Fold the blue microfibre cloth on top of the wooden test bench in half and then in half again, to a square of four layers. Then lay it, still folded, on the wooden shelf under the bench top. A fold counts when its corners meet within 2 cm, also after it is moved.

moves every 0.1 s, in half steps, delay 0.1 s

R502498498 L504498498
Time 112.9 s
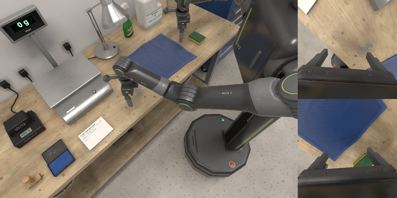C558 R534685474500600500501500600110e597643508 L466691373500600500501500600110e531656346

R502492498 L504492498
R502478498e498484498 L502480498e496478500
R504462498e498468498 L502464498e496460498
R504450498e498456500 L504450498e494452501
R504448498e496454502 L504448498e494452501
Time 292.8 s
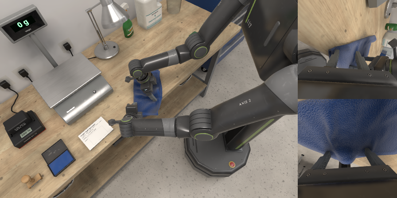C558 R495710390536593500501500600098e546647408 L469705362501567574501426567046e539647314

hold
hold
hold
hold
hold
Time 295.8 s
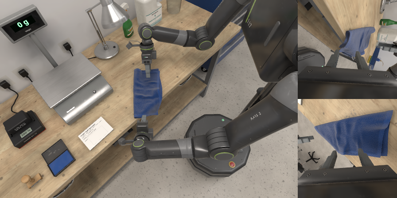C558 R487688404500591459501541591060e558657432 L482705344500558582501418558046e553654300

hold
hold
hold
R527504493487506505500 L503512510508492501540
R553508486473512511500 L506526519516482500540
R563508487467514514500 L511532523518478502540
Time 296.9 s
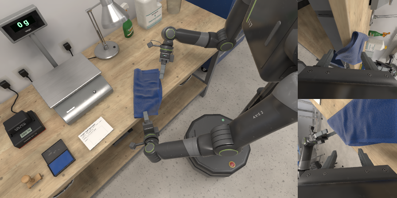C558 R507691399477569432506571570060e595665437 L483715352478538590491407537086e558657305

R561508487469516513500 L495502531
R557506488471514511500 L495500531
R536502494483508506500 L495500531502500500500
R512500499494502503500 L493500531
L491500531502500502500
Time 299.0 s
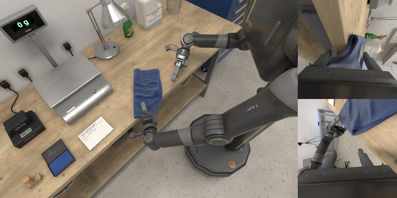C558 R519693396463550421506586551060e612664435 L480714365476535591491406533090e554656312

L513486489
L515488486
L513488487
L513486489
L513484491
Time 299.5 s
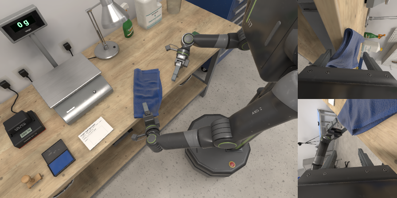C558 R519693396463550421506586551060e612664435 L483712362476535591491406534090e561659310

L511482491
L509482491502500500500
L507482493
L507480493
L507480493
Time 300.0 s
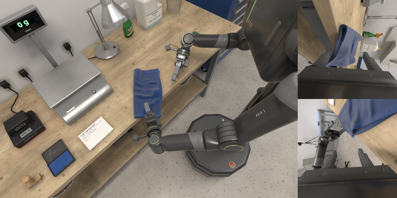C558 R519693396463550421506586551060e612664435 L485707360476534591491406533090e566660308

L506480495
L506480497
L506480497
hold
L502494500
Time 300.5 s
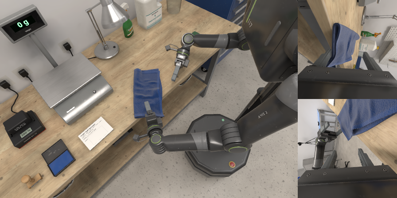C558 R519693396463550421506586551060e612664435 L486703359476534591491406533090e568661307

hold
hold
hold
hold
L500498500
L500500498
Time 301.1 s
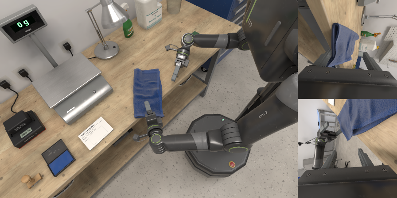C558 R519693396463550421506586551060e612664435 L485702359476534591491406533090e568661307

L500500498
hold
hold
hold
L504494496513500505500
L505490491525500509500
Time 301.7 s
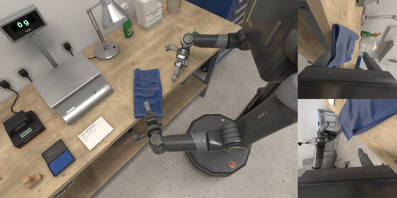C558 R519693396463550421506586551060e612664435 L485702359476530592492405529090e568661306

L507490487531500509500
L505490491529500507500
L503494506517500506500
L502498520
L504500520
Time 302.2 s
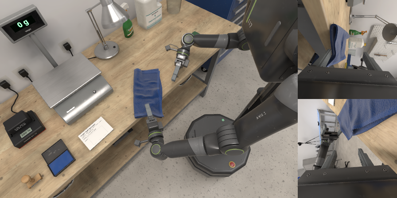C558 R519693396463550421506586551060e612664435 L486701359475510596498401510090e564660306

hold
hold
hold
L502498498
hold
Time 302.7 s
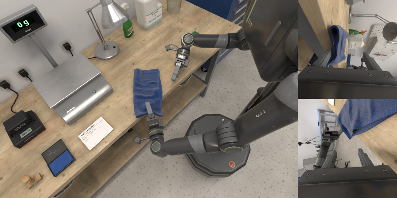C558 R519693396463550421506586551060e612664435 L486701360475511596498401511090e564660306

hold
hold
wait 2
L502498502487500495500
L502498504475500491484
L503498506471500491500
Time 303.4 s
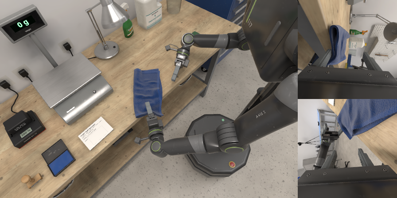C558 R519693396463550421506586551060e612664435 L486701360475521595494402520090e567661307

L502502504471500491466
L500508502471500493500
L500512502473500495460
L502512500477500494467
L502510496481500494463
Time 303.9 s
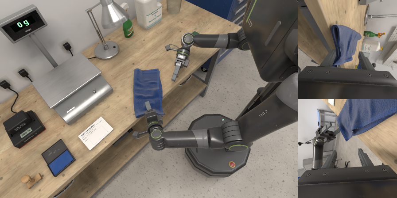C558 R519693396463550421506586551060e612664435 L486703361477544587489410543050e570662310

L501508494488500497500
L503504494494500499472
L503506492
L503506492
L503504494
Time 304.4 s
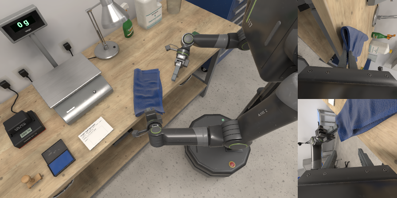C558 R519693396463550421506586551060e612664435 L486706359479552583486414550004e569662310

L503504494
hold
hold
hold
hold
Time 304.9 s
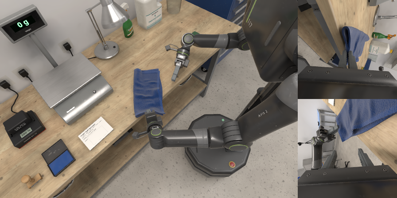C558 R519693396463550421506586551060e612664435 L486706358478551583487414550004e569662309

L502506498506502501500
L501512494515502504500
L501516490517500506500
L503516490517500504500
L505516491515500504500
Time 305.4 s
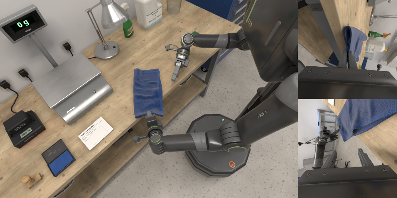C558 R519693396463550421506586551060e612664435 L486710356478540589490408538004e567661306

L503514492515500504540
L501506494510500503540
L502500498502500502540
L502498500500500500540
L504498502500500500540
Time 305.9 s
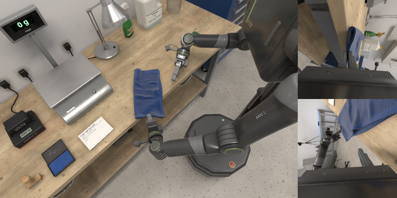C558 R519693396463550421506586551060e612664435 L486712355477534591492406533020e564660305

L502498500500500500540
L502498500500500500540
L502498500500500500540
L502498500500500500530
hold
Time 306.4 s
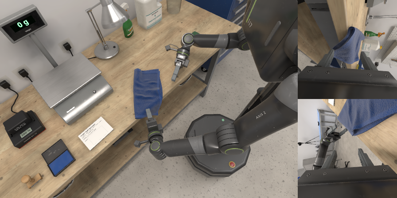C558 R519693396463550421506586551060e612664435 L486712355477534591491406533089e564660305

L502498500
hold
L502500502
L495508509
L486518516
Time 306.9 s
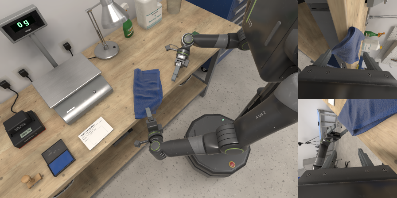C558 R519693396463550421506586551060e612664435 L486713356477534591491406533090e563659306

L482518520
L482516522
L485508526
L489502529
L492500533
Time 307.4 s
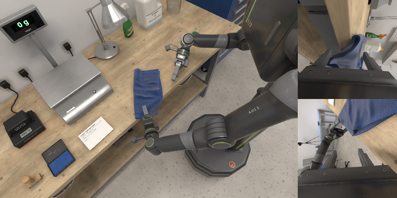C558 R519693396463550421506586551060e612664435 L480717363477534591491406533090e553655310

L491500531
L494498519
hold
hold
hold
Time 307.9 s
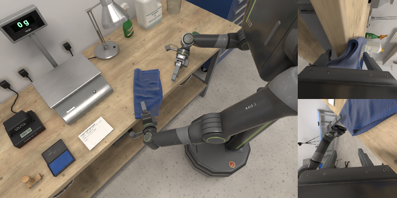C558 R519693396463550421506586551060e612664435 L479717367477534591491406533090e550654313

hold
hold
hold
L504496500
hold
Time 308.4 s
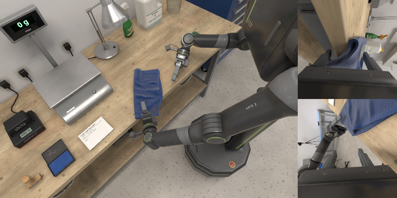C558 R519693396463550421506586551060e612664435 L479717367477534591492406533090e551654313

hold
hold
L505492493500498500500
L511486489
L515484486
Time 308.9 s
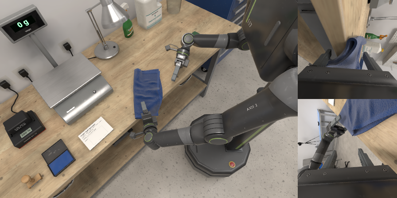C558 R519693396463550421506586551060e612664435 L480716366476535591491406533090e554656312

L515484486502500502500
L513482489
L513482491
L511480493500500500500
L511480493
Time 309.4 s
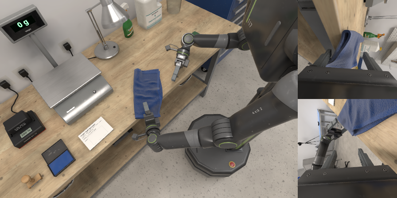C558 R519693396463550421506586551060e612664435 L483711363476534591491406533090e562659310

L509478493
L509480493
L508478495
L506478497
L504476500
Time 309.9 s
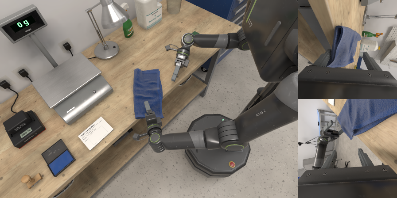C558 R519693396463550421506586551060e612664435 L485706361476534591491406533090e566661309

L502478500
L502486500
hold
hold
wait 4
L500500502
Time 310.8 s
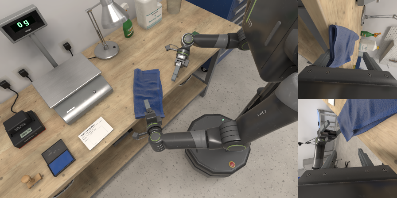C558 R519693396463550421506586551060e612664435 L485703361476534591491406533090e568661309

hold
L502498500
hold
hold
hold
hold
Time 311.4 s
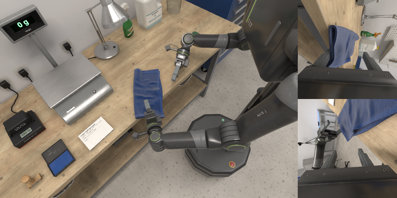C558 R519693396463550421506586551060e612664435 L485703361476534591491406533090e567661309

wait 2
L502498500498500500482
L502498500496500498464
L502504500494500499500
L504510498492500499460
L504514496490500497460
L504514496492500497460
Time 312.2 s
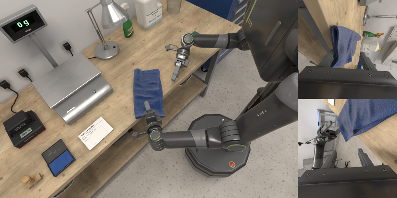C558 R519693396463550421506586551060e612664435 L485705361477540589490408539050e568661309

L502512496494500499468
L503512494494500499465
L503510494
L503510494496500498500
L503508494
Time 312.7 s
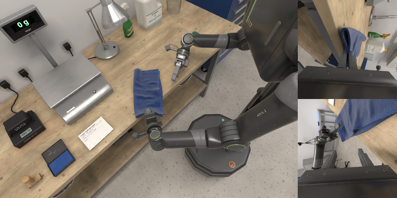C558 R519693396463550421506586551060e612664435 L485708360478544587489410543005e567661309

L503504494
hold
hold
hold
hold
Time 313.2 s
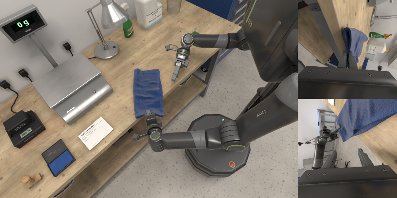C558 R519693396463550421506586551060e612664435 L485709359478545586488411544005e567661309

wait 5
L498474502494498499500
L492448505490496497500
L493440507488498497500
L493440507488498497500
L490436503488496497500
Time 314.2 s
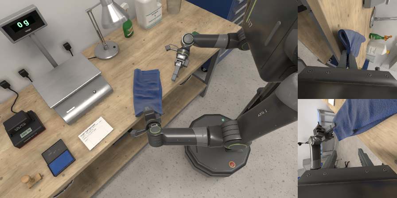C558 R519693396463550421506586551060e612664435 L484699360477552582486415550005e569662311

L490430501490494497500
L490424497492492497500
L487420493492490497500
L487418491492488497500
L489418491492488497500
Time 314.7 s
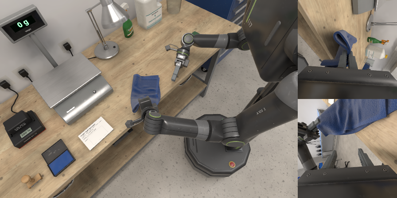C558 R519693396463550421506586551060e612664435 L480679359472560575479420556005e566661313

L489420489494490499500
L487422487494490499500
L488428485496490498500
L490434483498492498500
L492436479498492498500
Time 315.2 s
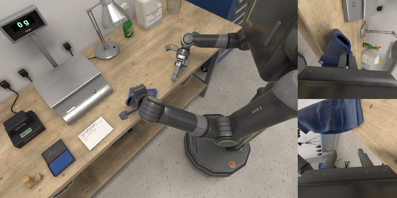C558 R519693396463550421506586551060e612664435 L476656355466565568472424558005e558657310

L491436477498492498500
L491436477498490498500
L491436477498490498500
L492438479500492500500
L492438479500492500500
